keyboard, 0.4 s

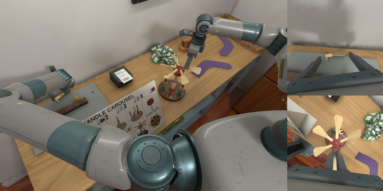R 306 631 694, 0 100 0, 37 0 93, 11. L -427 821 596, -36 88 31, 62 -3 78, 117. Base. Camera 885, 7 80 59, 100 -9 0

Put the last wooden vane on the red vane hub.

R> f6 i1 q1 x11 L> a4 f7 w3
